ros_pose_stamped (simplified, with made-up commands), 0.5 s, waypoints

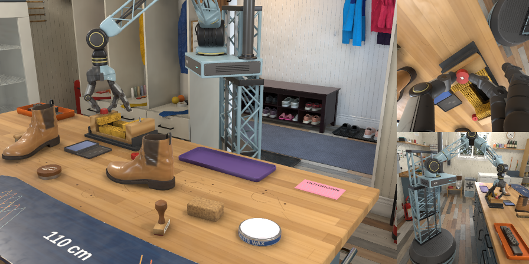R 623 360 118, -1 0 -100, -100 -3 1, 25, tips 0 -26 175, 30 95 176, 0 22 177, -30 97 176. Base. Camera 648 2029 530, -23 -92 -31, -97 25 -1
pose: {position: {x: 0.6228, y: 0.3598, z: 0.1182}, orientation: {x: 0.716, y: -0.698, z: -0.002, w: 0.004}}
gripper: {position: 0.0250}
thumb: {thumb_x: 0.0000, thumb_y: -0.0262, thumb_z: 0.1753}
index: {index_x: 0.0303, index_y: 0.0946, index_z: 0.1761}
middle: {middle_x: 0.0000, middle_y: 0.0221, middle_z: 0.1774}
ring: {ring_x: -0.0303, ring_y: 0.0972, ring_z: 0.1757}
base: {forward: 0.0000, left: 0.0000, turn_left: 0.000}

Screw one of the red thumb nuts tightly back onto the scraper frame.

pose: {position: {x: 0.6229, y: 0.3599, z: 0.1180}, orientation: {x: 0.711, y: -0.703, z: -0.004, w: 0.006}}
gripper: {position: 0.0101}
thumb: {thumb_x: 0.0000, thumb_y: -0.0129, thumb_z: 0.1707}
index: {index_x: 0.0303, index_y: 0.0942, index_z: 0.1763}
middle: {middle_x: 0.0000, middle_y: 0.0014, middle_z: 0.1697}
ring: {ring_x: -0.0303, ring_y: 0.0974, ring_z: 0.1757}
